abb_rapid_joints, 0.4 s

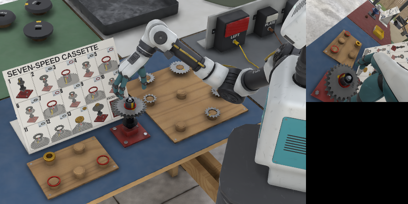R joints 27 30 100 58 -95 -33, 509 -300 187, -1 3 -100, 67 74 2, 83, tips 15 -2 125, 24 96 126, 6 96 126, -9 40 66, -21 39 60. Torso joints 430. Base. Camera 120 1005 1296, 18 -74 -65, -97 -26 3
MoveAbsJ [26.7,30.1,99.6,58.3,-94.8,-32.9], vmax, fine, tool0;
g_MoveTo 82.6;
Set_thumb [14.7,-1.6,125.1];
Set_index [23.9,96.1,126.2];
Set_middle [6.4,95.9,126.0];
Set_ring [-9.5,39.9,65.8];
Set_little [-21.3,38.9,59.5];
Set_torso [429.7];
Set_base [0.0,0.0,0.0];

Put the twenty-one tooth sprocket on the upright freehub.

MoveAbsJ [17.4,46.1,99.9,65.8,-79.5,-23.9], vmax, fine, tool0;
g_MoveTo 96.0;
Set_thumb [14.7,-11.8,123.6];
Set_index [23.9,105.8,124.6];
Set_middle [6.3,105.5,125.4];
Set_ring [-9.5,39.8,65.8];
Set_little [-21.1,39.0,59.6];
Set_base [0.1,0.0,0.0];
